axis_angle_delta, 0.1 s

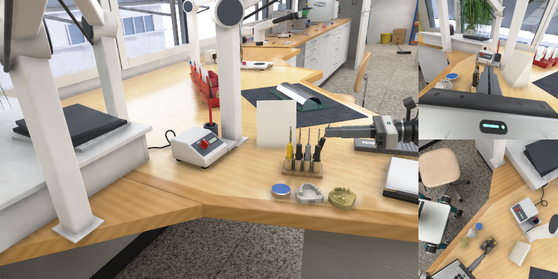R 657 -156 129, 53 84 -11, 84 -54 0, 3. Camera -86 342 510, 89 -16 -42, -21 -98 -7

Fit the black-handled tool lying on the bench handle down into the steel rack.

position: 0.6 1.0 -0.4; rotation: -0.85 0.53 0.00 9.6; gripper: 0.4
